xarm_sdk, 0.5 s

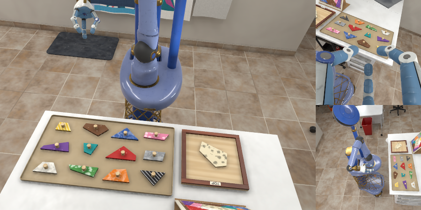R 131 -257 1229, 87 17 -45, 4 -96 -28, 39, tips 0 -30 147, 23 13 147, -23 13 147. Base. Camera 1083 20 1788, -70 5 -72, -1 100 7
arm.set_servo_cartesian([130.8, -256.6, 1229.2, -147.9, -57.6, -25.5])
arm.set_gripper_position(233)
arm.move_thumb(0.0, -29.5, 146.8)
arm.move_index(22.8, 13.3, 146.9)
arm.move_middle(-22.8, 13.3, 146.9)
base.move(0.0, 0.0, 0.0)

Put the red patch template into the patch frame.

arm.set_servo_cartesian([130.2, -256.8, 1229.3, -147.8, -57.6, -25.6])
arm.set_gripper_position(204)
arm.move_thumb(0.0, -26.3, 146.8)
arm.move_index(22.9, 13.5, 147.1)
arm.move_middle(-22.9, 13.5, 147.1)
base.move(34.2, 23.2, -4.0)
